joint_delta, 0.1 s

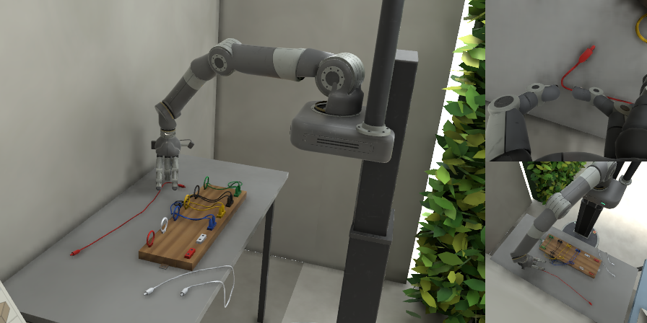R joints 12 85 -14 52 6 52 -155, 712 -224 32, 0 0 -100, -39 92 0, 18, tips 0 -22 157, 30 125 157, 0 20 160, -30 123 159. Torso joints 976. Base. Camera -93 1482 851, 26 -89 -37, -95 -30 6

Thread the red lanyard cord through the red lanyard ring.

R500494500506499500499499t500500500i500500500m500500500r500502498 B500500500
